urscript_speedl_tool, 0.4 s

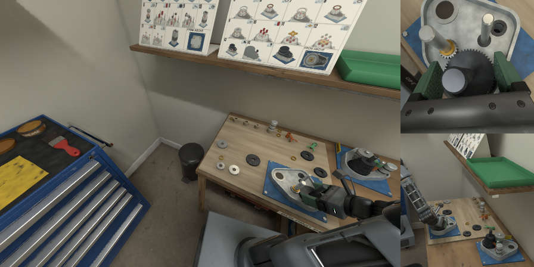R 439 538 195, -36 71 61, 86 0 51, 75. Base. Camera 1408, 0 72 69, 100 0 0

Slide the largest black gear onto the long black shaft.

speedl(in_tool([0.039, -0.002, -0.036, 0.01, 0.01, 0.00]), a=5)
rq_move(10)
set_base([0.000, 0.000, 0.000])
